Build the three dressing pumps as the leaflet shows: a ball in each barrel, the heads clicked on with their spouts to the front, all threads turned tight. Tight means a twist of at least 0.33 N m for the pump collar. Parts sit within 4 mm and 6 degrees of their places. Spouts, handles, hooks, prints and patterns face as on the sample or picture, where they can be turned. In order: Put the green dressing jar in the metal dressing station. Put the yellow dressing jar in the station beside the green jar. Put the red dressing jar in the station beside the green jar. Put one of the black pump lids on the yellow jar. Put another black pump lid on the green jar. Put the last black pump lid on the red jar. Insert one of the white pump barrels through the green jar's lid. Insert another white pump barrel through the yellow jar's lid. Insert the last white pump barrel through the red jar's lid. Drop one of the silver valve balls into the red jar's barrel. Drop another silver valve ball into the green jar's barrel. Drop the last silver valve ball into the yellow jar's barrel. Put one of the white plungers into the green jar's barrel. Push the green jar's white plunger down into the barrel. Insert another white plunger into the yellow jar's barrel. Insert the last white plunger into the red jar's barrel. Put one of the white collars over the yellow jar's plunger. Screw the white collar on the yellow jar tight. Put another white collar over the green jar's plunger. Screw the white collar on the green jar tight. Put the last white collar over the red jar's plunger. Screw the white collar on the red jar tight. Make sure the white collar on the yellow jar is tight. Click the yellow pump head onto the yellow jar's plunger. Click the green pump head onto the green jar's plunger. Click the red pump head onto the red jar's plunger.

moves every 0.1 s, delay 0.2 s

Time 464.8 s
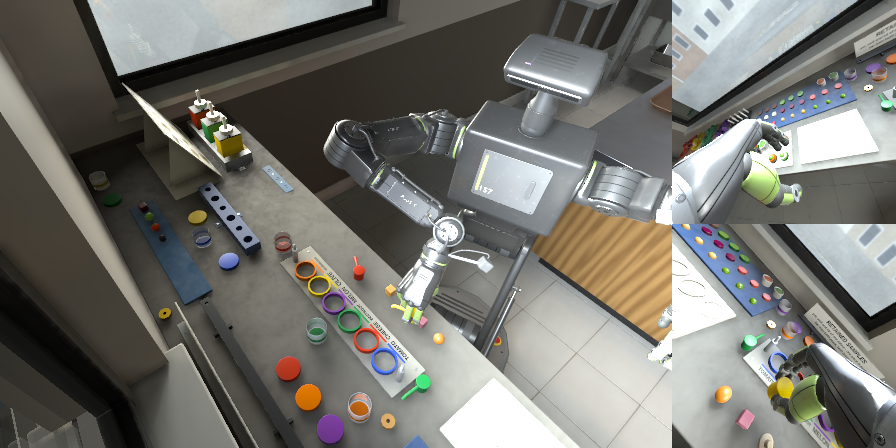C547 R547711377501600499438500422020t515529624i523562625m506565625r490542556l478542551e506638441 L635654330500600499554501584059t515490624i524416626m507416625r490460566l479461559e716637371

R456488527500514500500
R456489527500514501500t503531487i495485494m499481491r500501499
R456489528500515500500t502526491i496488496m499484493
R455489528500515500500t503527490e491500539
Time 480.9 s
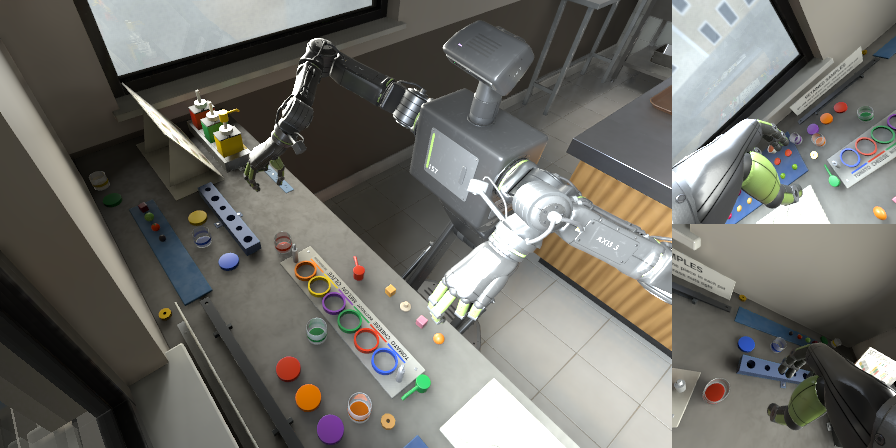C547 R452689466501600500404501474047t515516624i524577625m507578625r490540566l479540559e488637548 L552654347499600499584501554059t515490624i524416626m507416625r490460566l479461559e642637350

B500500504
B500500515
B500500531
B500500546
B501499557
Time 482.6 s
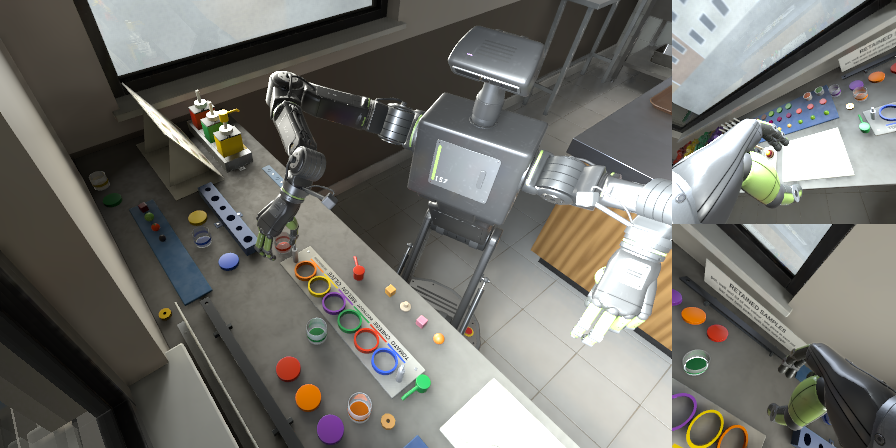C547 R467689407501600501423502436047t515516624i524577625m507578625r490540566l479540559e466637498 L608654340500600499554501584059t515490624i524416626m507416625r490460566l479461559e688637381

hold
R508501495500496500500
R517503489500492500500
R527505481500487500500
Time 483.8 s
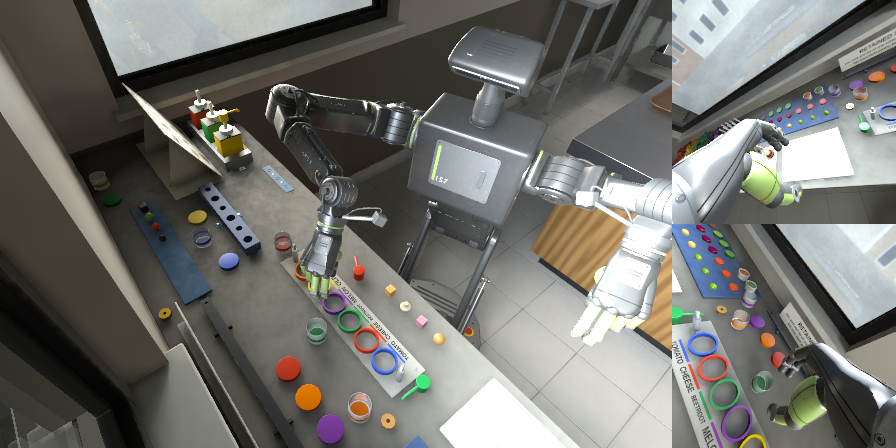C547 R497697384502600501466502406047t515516624i524577625m507578625r490540566l479540559e469635476 L608654340500600499554501584059t515490624i524416626m507416625r490460566l479461559e688637381

R540509472499480500500
R540508472499480500500
R539508472499480499500e518509464
R539508471499480499500e520509465
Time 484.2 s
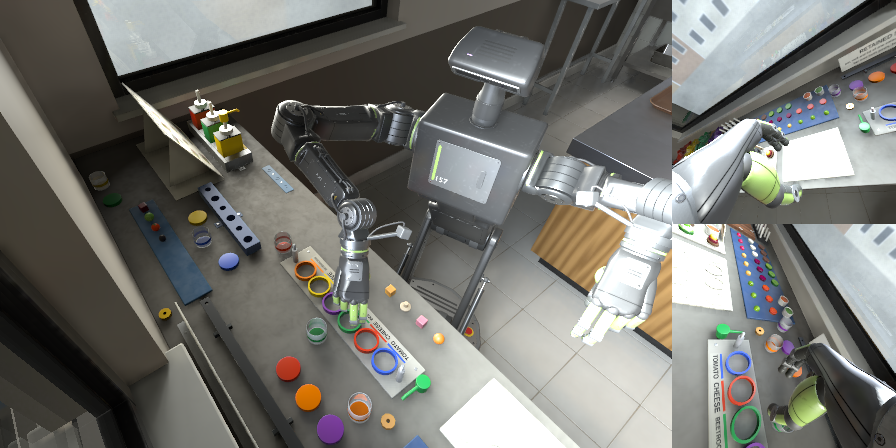C547 R515701371501600501496501400047t515516624i524577625m507578625r490540566l479540559e474637461 L608654340500600499554501584059t515490624i524416626m507416625r490460566l479461559e688637381

R539508472499480500500
R539509472499480500500
R539509472499480499500
R539510472499481499500
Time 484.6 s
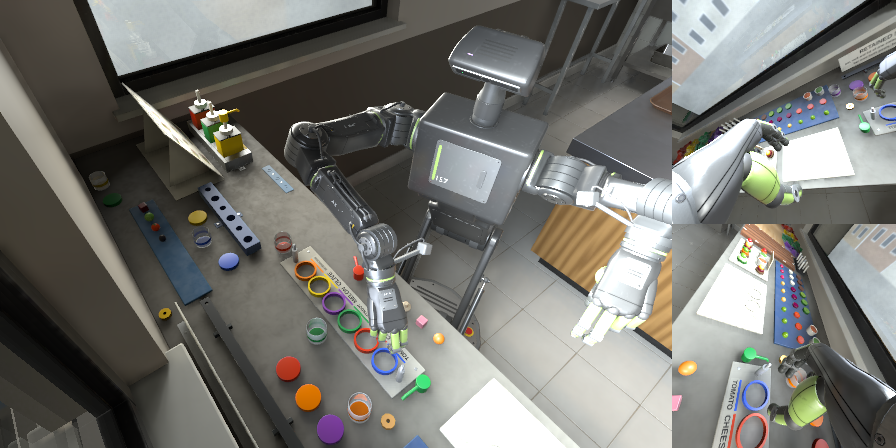C547 R533705358501600501526501404047t515516624i524577625m507578625r490540566l479540559e482642445 L608654340500600499554501584059t515490624i524416626m507416625r490460566l479461559e688637381

R536513474499482500500
R526525483499487500500e526526478
R514536492499492500500e516525488
R504534498e509521494
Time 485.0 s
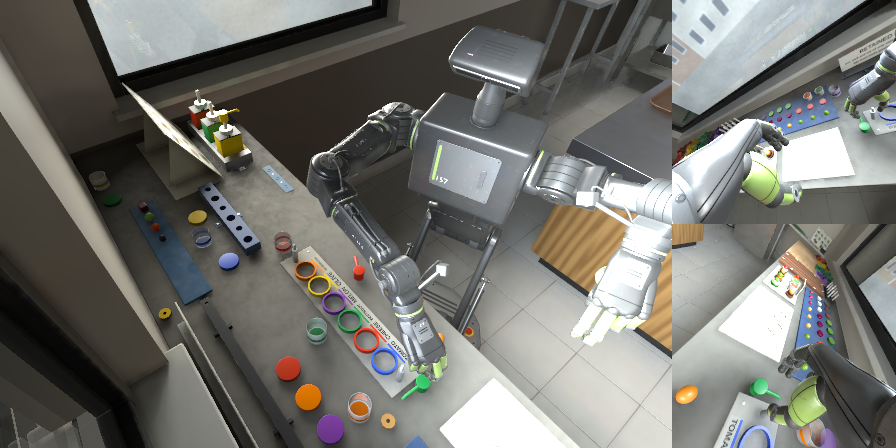C547 R549711345501600502552501414047t515516624i524577625m507578625r490540566l479540559e495652431 L608654340500600499554501584059t515490624i524416626m507416625r490460566l479461559e688637381

R500523501
R499511502
R500503502
hold
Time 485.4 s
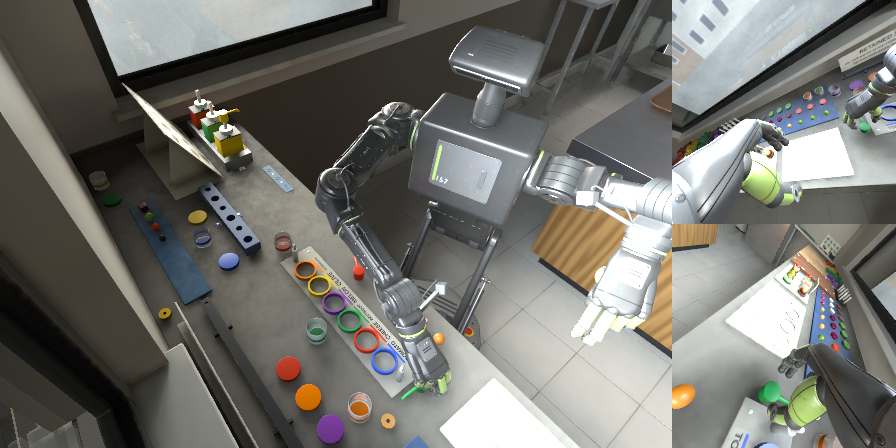C547 R551724344501600501556500417047t515516624i524577625m507578625r490540566l479540559e500661427 L608654340500600499554501584059t515490624i524416626m507416625r490460566l479461559e688637381

hold
hold
hold
hold
hold
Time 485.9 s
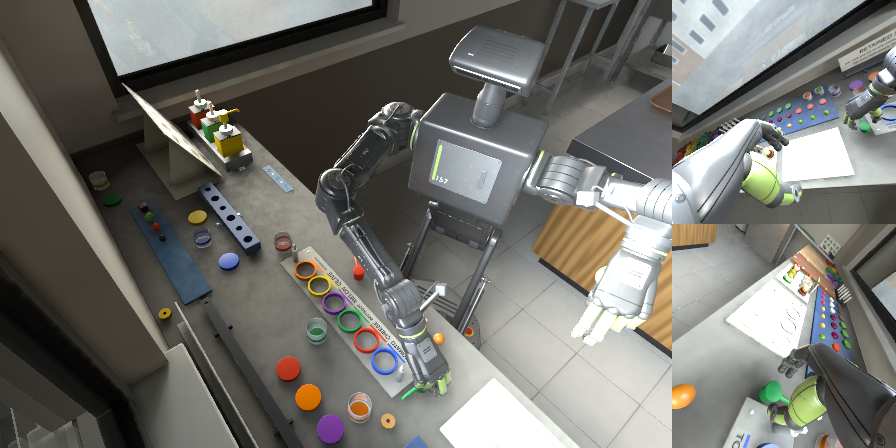C547 R551725344501600501556500417047t515516624i524577625m507578625r490540566l479540559e500662427 L608654340500600499554501584059t515490624i524416626m507416625r490460566l479461559e688637381

hold
hold
R499498502
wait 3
R499506502499500500500
R498514502498500500500
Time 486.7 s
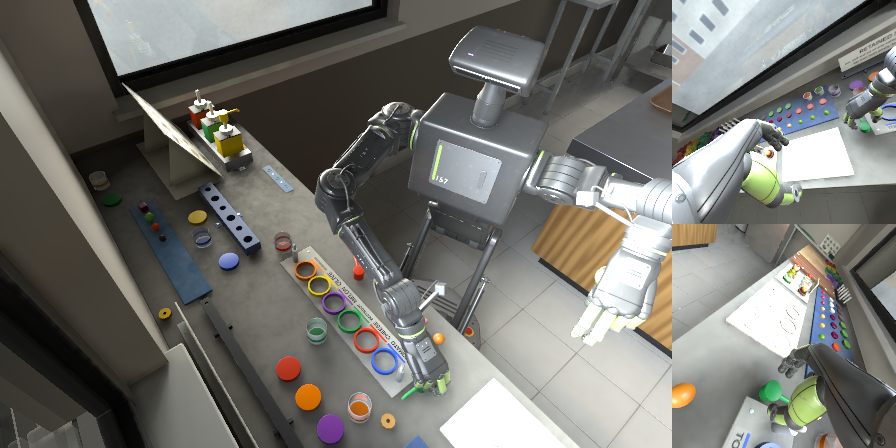C547 R551725344501600501555500417047t515516624i524577625m507578625r490540566l479540559e500662427 L608654340500600499554501584059t515490624i524416626m507416625r490460566l479461559e688637381

R499517502
R499515502t500505500i500496500m500495500
R500511502
R500506501i500496500m500495500
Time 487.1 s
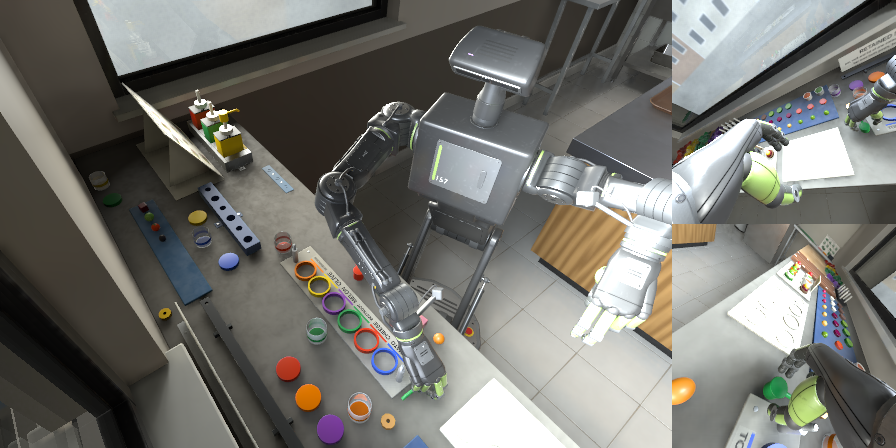C547 R551731344501600499555499417046t515516624i524577625m507578625r490540566l479540559e499665428 L608654340500600499554501584059t515490624i524416626m507416625r490460566l479461559e688637381

Rt500504500i500496500m500495500
Rt500504500i500496500m500495500
Rt500504500i500496500m500495500
Rt500504500i500496500m500495500
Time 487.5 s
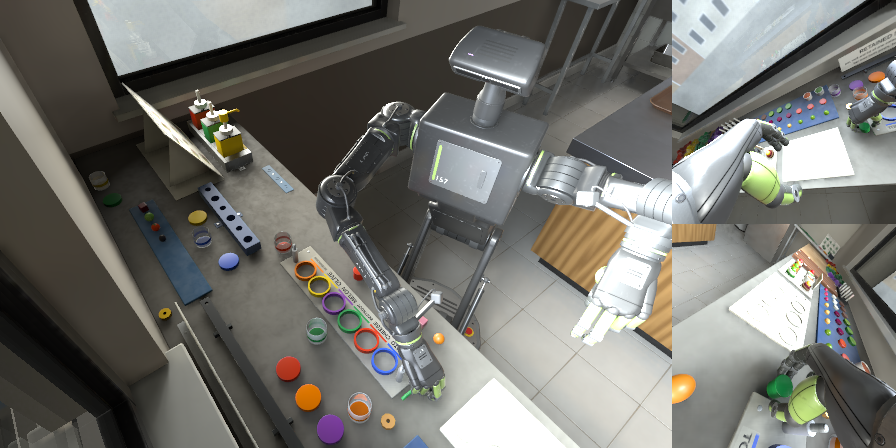C547 R551733344501600499555499417034t515522624i524572625m507571625r490540566l479540559e500667428 L608654340500600499554501584059t515490624i524416626m507416625r490460566l479461559e688637381

Rt500504500i500496500m500495500
Rt500504500i500496500m500495500
Rt500499500i500496501m500500499
Ri500496500m500501499
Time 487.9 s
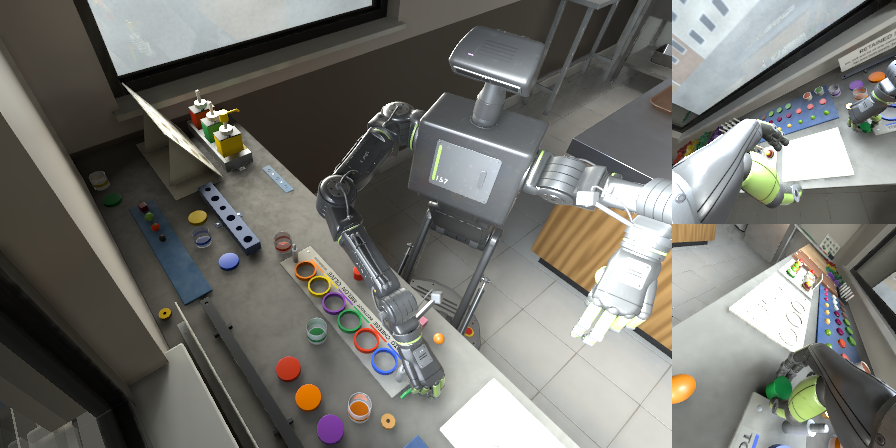C547 R551733344501600499555499417026t515525625i524567625m507566626r490540566l479540559e500667428 L608654340500600499554501584059t515490624i524416626m507416625r490460566l479461559e688637381

Rt500503499i499500500m500498499
Rt501520495i499494498m499490497r500500499l500500499
Rt503532490i498488496m499485495r500500497l500500497
Rt503531489i498486495m499485494
